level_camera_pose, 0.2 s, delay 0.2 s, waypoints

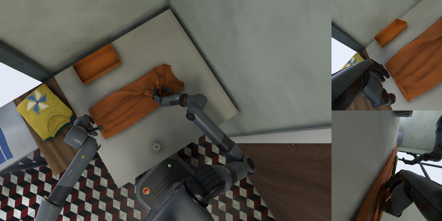R -29 1232 257, -47 51 72, -85 -4 -52, 30, tips 17 23 123, 26 70 124, 6 70 124, -14 67 121. L -344 1167 68, 18 95 -26, 47 -32 -83, 44, tips 17 -17 124, 26 -77 125, 6 -77 125, -15 -77 121. Base. Camera 2049, 0 99 13, 100 0 0
R493808314453551572415496448030t500500500i500500500m500500500r500500500 L414792267518595474547468417044t500500500i500500500m500500500r500500500 B500500500

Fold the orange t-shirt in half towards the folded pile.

R493808314454552572415497448030t499500500r500503500 L414792267518595474547469417044m500499500
